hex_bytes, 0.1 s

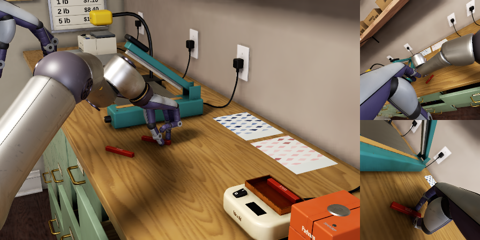R -44 473 1090, 17 98 -5, 66 -8 75, 2, tips 16 34 137, 24 68 138, 6 36 99, -11 31 88. L -321 217 876, 0 100 0, -73 0 -69, 106, tips 17 12 136, 28 -115 137, 6 -116 138, -18 -116 134. Camera 492, 0 36 93, 100 1 0

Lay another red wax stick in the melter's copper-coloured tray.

8057FE80980F80D7FFFFF8008008007FE7EE800800800800800800800800800800800800800000800800800800800800800800800800800800
